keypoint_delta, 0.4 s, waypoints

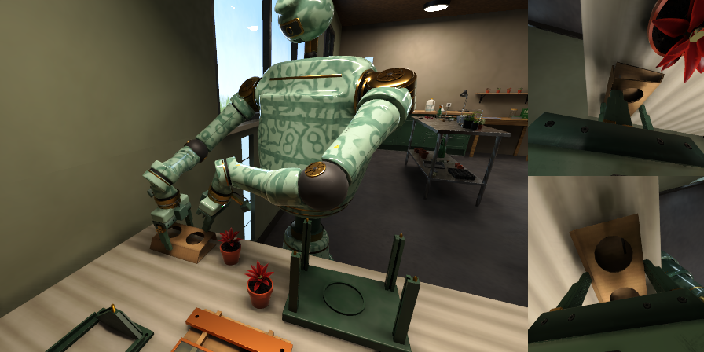R -266 421 644, 7 98 16, 38 -17 91, 92. L -180 394 646, -39 91 16, -37 0 -93, 0. Base. Camera 461, 0 33 94, 100 0 0

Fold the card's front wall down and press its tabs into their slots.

R498503496496505489509494521 L500500498498499496501499505 B500500500
